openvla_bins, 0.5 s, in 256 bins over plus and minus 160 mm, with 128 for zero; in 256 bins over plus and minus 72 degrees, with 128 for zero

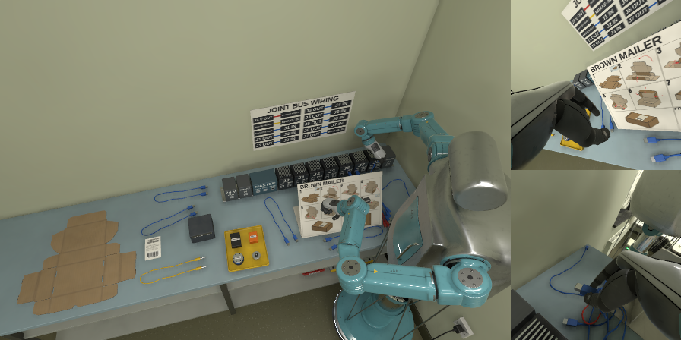R 664 -53 1692, 39 47 79, 36 71 -60, 3, tips 15 34 124, 16 59 126, 7 45 63. L 326 196 1392, 6 63 78, 71 52 -47, 17, tips 15 -25 124, 15 -69 125, 7 -43 74. Base. Camera 1492, -5 -63 -78

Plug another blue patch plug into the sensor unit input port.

190 149 152 130 96 80 0 128 128 128 128 128 128 128 128 128 128 128 128 128 128 128 43 128 128 128 128 128 128 128 128 128 128 128 128
